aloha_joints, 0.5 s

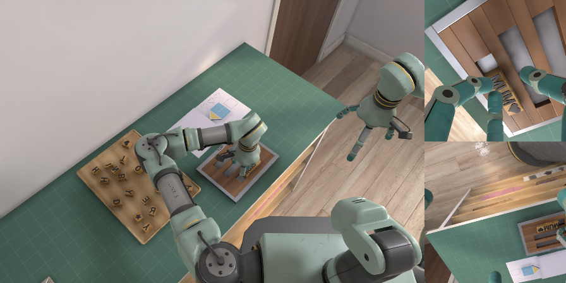R joints 111 40 -82 110 -115 131 116, 423 -182 306, 0 0 -100, 0 100 0, 142, tips 0 -82 147, 71 41 147, -71 41 147. L joints 79 34 -84 114 -137 114 91, 442 125 70, 0 0 -100, 66 75 0, 25, tips 0 40 147, 10 -6 147, -10 -5 147. Torso joints 380. Base. Camera -81 235 1046, 54 0 -84, 1 -100 1
[1.378, 0.587, -1.466, 1.984, -2.383, 1.990, 1.580, 0.18, 0.000, 0.040, 0.147, 0.010, -0.006, 0.147, -0.010, -0.005, 0.147, 1.941, 0.700, -1.432, 1.918, -2.000, 2.289, 2.027, 1.00, 0.000, -0.082, 0.147, 0.071, 0.041, 0.147, -0.071, 0.041, 0.147, 0.380, 0.000, 0.000, 0.000]

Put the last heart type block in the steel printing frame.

[1.396, 0.893, -1.460, 1.828, -2.301, 1.910, 1.297, 0.18, 0.000, 0.040, 0.147, 0.010, -0.006, 0.147, -0.010, -0.005, 0.147, 1.941, 0.700, -1.432, 1.917, -2.000, 2.289, 2.027, 1.00, 0.000, -0.082, 0.147, 0.071, 0.041, 0.147, -0.071, 0.041, 0.147, 0.380, 0.000, 0.000, 0.000]
